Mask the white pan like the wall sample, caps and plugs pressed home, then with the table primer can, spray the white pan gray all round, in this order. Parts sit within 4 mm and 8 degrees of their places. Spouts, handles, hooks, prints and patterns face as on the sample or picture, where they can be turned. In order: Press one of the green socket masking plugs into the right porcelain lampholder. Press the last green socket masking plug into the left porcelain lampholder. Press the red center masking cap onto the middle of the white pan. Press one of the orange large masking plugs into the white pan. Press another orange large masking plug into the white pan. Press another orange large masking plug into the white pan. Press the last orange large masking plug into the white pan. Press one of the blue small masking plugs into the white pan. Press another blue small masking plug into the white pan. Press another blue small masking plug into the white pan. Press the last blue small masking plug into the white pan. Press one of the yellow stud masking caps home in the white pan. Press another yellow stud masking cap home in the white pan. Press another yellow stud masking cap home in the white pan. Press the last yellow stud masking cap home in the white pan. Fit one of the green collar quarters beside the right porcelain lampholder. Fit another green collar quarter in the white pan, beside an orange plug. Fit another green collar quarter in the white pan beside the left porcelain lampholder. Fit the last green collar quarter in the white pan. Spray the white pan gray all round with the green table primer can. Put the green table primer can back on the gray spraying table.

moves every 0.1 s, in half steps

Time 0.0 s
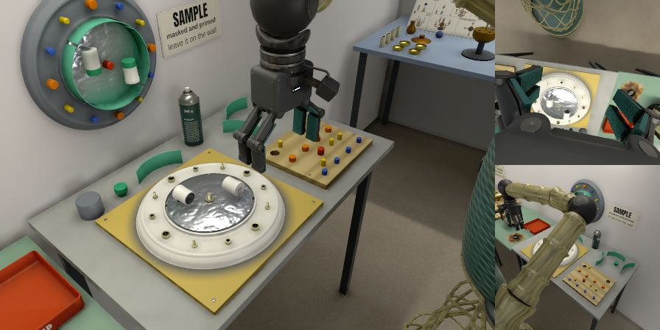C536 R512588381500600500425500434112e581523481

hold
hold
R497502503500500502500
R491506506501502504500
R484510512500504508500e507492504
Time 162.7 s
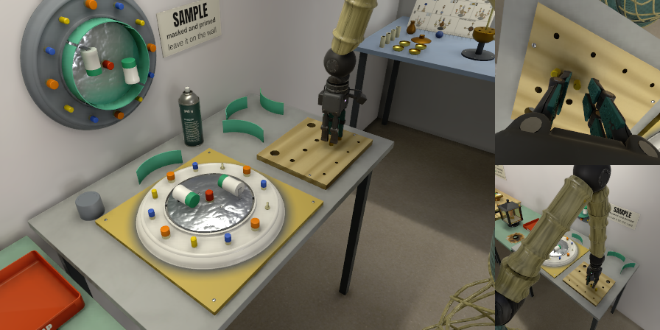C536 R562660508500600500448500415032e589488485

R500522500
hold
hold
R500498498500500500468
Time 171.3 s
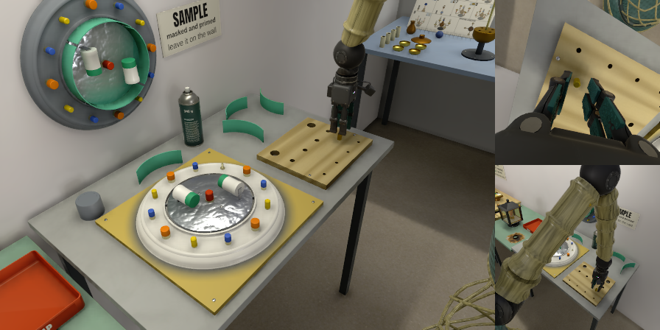C536 R570657516500600499448499415031e599485489

hold
hold
hold
hold
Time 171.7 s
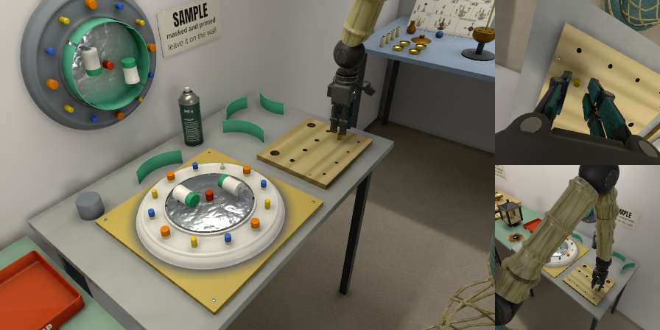C536 R570657516500600500448500415031e598485489

R500518500
R500532500
R500532500
R500522500
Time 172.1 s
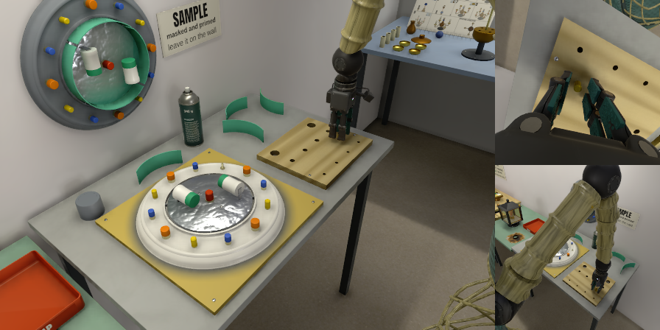C536 R570662517500600500448500415031e595489491

R501510498
hold
hold
R500498500500500500468
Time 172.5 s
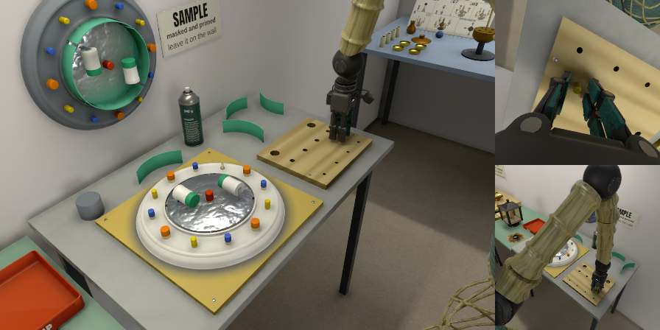C536 R570663516500600500448500415031e594490492

hold
hold
R500500498
hold
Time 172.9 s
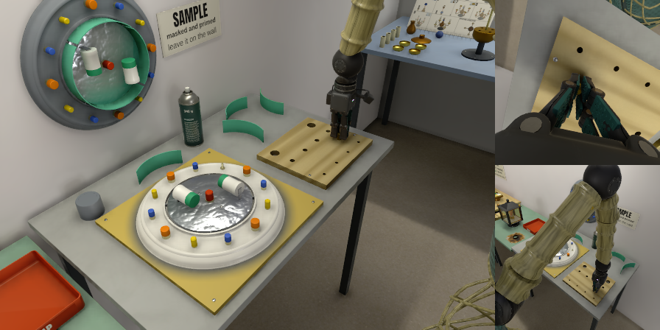C536 R570663516500600500448500415006e594490492

hold
hold
hold
R500484498
R495466497
